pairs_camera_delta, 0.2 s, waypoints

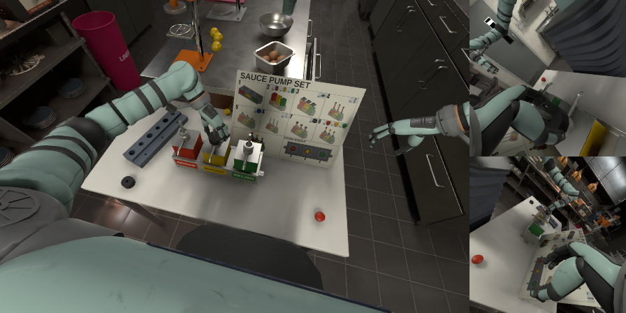R 396 -23 503, 0 53 85, -88 -40 26, 44, tips 12 11 105, 18 67 106, 3 67 106. L -64 -65 643, 1 57 82, -84 -45 31, 39, tips 12 -11 104, 20 -63 105, 5 -63 105. Base. Head 14 57. Camera 703, 0 -53 -85

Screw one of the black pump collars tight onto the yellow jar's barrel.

R: position x=+0 y=+0 z=+0 grip=+1 thumb thumb_x=+0 thumb_y=+0 thumb_z=+0 index index_x=+0 index_y=+0 index_z=+0 middle middle_x=+0 middle_y=+0 middle_z=+0 | L: position x=-2 y=+2 z=+1 rotation rx=+0.3 ry=+13.3 rz=+21.8 grip=-15 thumb thumb_x=+1 thumb_y=-13 thumb_z=-2 index index_x=-1 index_y=+8 index_z=-1 middle middle_x=+0 middle_y=+7 middle_z=-2 | base forward=+0 left=+0 turn_left=+0.0 | head pan=-0.1 tilt=+0.0
